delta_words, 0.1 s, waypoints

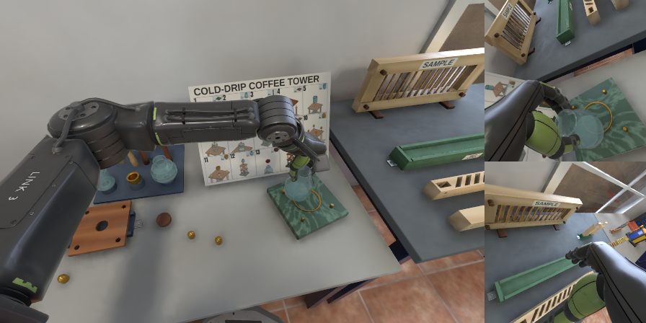R 531 212 408, 0 100 -1, 66 0 75, 96, tips 15 -12 123, 21 106 124, 4 106 125, -13 107 122, -28 104 102. L 150 435 344, -1 100 -1, -85 -1 -52, 37, tips 15 -21 124, 24 -72 125, 6 -72 125, -10 -43 56, -22 -42 51. Base. Camera 1304, 0 75 66, 100 0 0

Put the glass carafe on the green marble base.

R down 1 away 1 L right 37 down 17 cw 2 close 16t500489498i499506499m500505498r500500500l500500500 B500500500
